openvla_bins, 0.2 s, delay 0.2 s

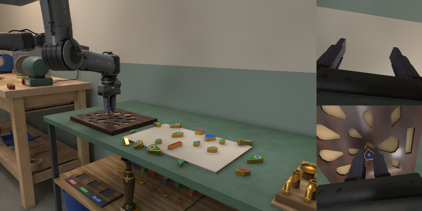R -225 21 1131, 0 98 21, -68 15 -72, 21. L -419 -310 1326, 69 2 73, -71 -20 68, 94. Base. Camera 323, 1 -98 -21

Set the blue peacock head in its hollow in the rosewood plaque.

128 134 129 128 128 128 0 128 128 128 128 128 128 255 128 128 128
